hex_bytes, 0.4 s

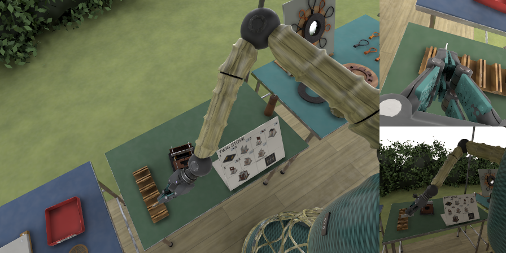R -166 921 236, -65 68 -34, -46 0 89, 0. Base. Camera 1042, -6 85 53, 100 7 0

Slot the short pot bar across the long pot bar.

80893D65F59D7F4A24FFF800800800
